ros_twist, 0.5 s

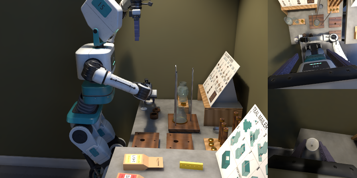R 371 259 740, 6 70 -71, 100 -8 0, 56. L 303 4 1278, 0 0 -100, 0 -100 0, 128. Base. Camera 373 -1701 1555, -6 94 -34, 100 5 -3

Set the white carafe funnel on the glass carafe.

right_twist: {linear: {x: 0.007, y: -0.031, z: 0.068}, angular: {x: 0.00, y: 0.00, z: -0.05}}
right_gripper: {position: 0.049}
left_twist: {linear: {x: 0.000, y: 0.000, z: 0.000}, angular: {x: 0.00, y: 0.00, z: 0.00}}
left_gripper: {position: 0.128}
cmd_vel: {linear: {x: 0.000, y: 0.000}, angular: {z: 0.000}}
